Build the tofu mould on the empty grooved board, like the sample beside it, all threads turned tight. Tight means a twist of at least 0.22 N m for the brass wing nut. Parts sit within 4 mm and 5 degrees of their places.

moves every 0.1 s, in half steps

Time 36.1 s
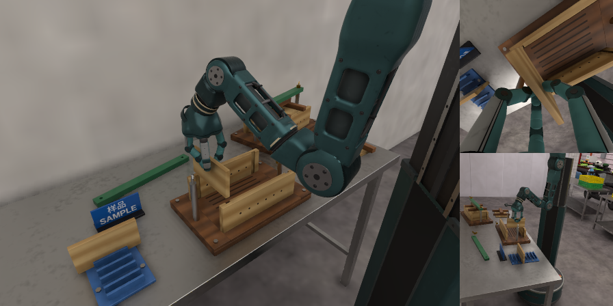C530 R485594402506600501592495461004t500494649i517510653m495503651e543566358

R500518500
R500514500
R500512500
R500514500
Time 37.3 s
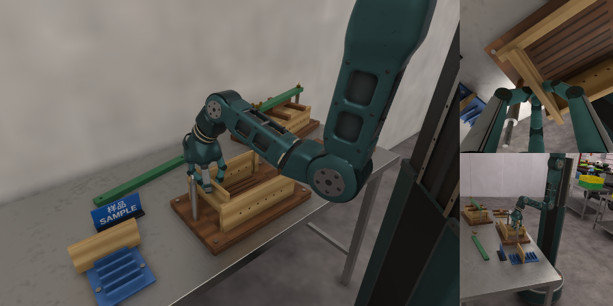C530 R485612403507600500592494460004t500494649i517510653m495503651e547566355

R502538499
R502532499
R500518500
R500506500
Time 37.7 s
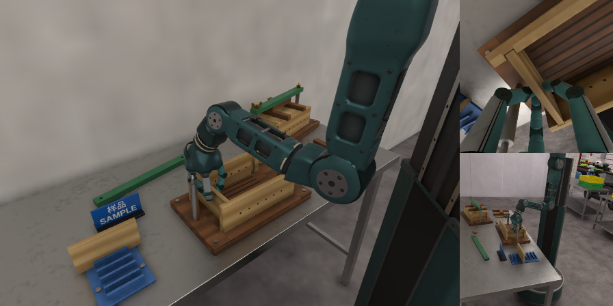C530 R485617403507600501592494460004t500494649i517510652m495503651e548566354

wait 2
R500502500t500518487i467481475m528484474
R500500500t500503496i481489488m511494489
Rt500484502i501500498m489506500
Rt500478503i508505500m481511502
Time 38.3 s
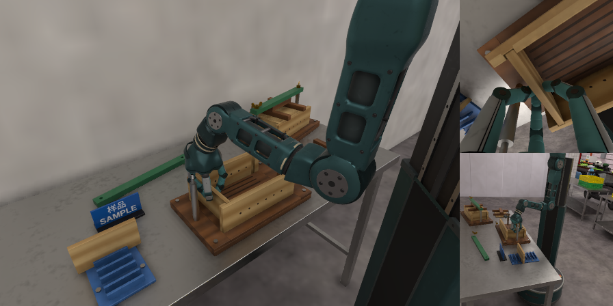C530 R485617403507600501592494460008t500491649i517510652m493504650e548566354

Rt500477504i509505500m479512503
Rt500487502i509505501m484509502
Rt500497501i503502501m494503501
R500490500t500501500m499500500
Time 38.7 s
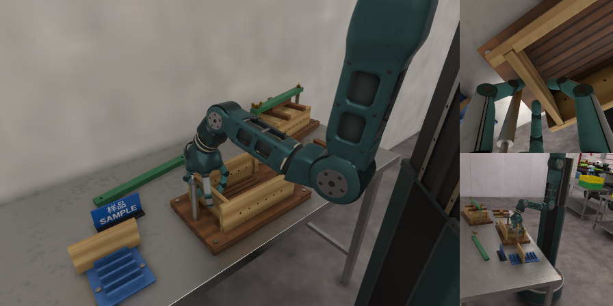C530 R485617403507600501592494460044t500470653i526515652m473515652e548566354

R500470500m502499500
R498448501500498500500
R497426503501494497500
R490408507500486494500
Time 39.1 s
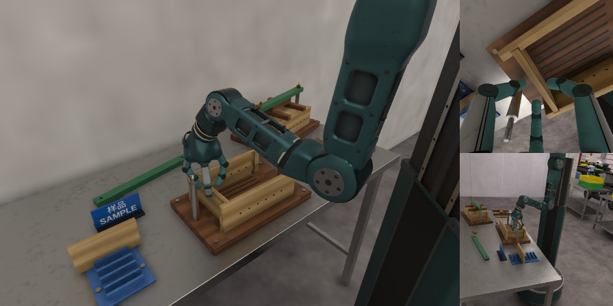C530 R485610403507600501592494461042t500471652i525515653m475514653e546566355

R474390506500472489500
R450396495500462489500
R417424474495458493500
R395466453491462499500
